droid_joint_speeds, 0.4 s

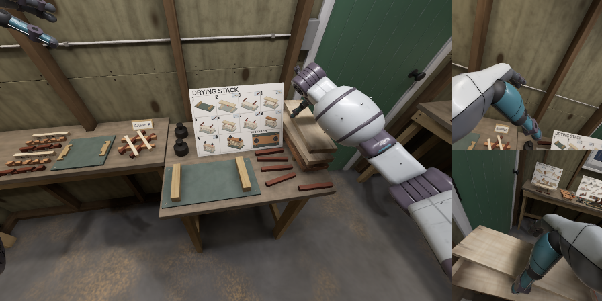R joints 68 44 -36 94 17 -111 113, 799 -465 1010, 31 -1 -95, -5 -100 0, 119, tips 22 -19 149, 30 135 150, 6 135 152. L joints 61 41 11 115 62 -80 56, 715 357 1381, 44 -73 -52, -90 -36 -26, 119, tips 21 14 152, 30 -130 154, 6 -130 154. Torso joints 497. Base. Camera 184 -8 1465, 68 -7 -72, -11 -99 0

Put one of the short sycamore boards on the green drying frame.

[-0.09, -0.02, 0.00, -0.03, -0.05, 0.09, 0.04, 0.00, 0.000, 0.014, 0.009, 0.000, -0.014, 0.009, 0.000, -0.017, 0.008, 0.00, 0.00, 0.00, 0.00, 0.00, 0.00, 0.00, 0.00, 0.000, 0.000, 0.000, 0.000, 0.000, 0.000, 0.000, 0.000, 0.000, 0.000, 0.000, 0.000, 0.000]
